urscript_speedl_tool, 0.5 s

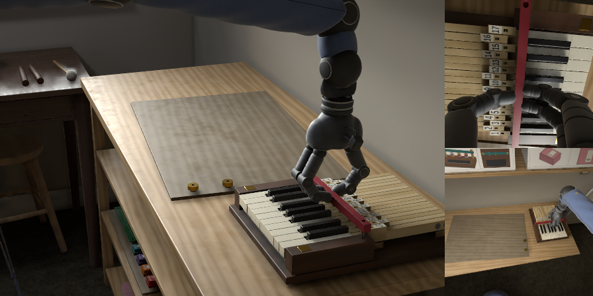R 205 634 1319, -3 100 -1, -94 -4 -33, 8, tips 0 -16 158, 15 15 159, -15 14 160. Base. Camera 714, 0 37 93, 100 1 0

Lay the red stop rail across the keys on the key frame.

speedl(in_tool([-0.001, -0.001, 0.010, 0.00, 0.00, 0.00]), a=5)
rq_move(255)
set_thumb([0.000, 0.000, 0.000])
set_index([0.000, 0.000, 0.000])
set_middle([0.000, 0.000, 0.000])
set_base([0.000, 0.000, 0.000])
